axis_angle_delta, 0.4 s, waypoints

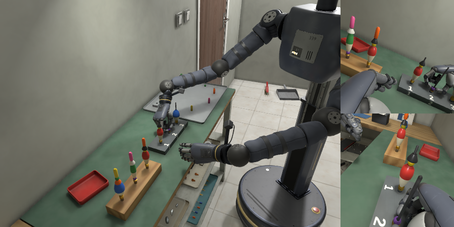R 674 -218 37, -14 35 -93, 90 44 3, 8, tips 18 29 107, 18 62 109, 7 44 68, -10 42 60, -21 40 55. L 665 14 111, -30 -79 -54, -92 38 -4, 96, tips 15 12 123, 21 -106 124, 4 -106 125, -12 -107 122, -28 -104 102. Base. Camera 1077 660 755, -36 -76 -54, -89 46 -5

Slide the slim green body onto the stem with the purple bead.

right position: 0.3 -0.4 0.8; gripper: 1.2; thumb: 0.0 -0.2 0.0; index: -0.1 0.5 0.0; middle: 0.0 0.0 0.5; ring: 0.0 -0.2 0.4; little: 0.0 -0.1 0.4
left position: 0.0 0.0 0.0
base: 0.0 0.0 0.0
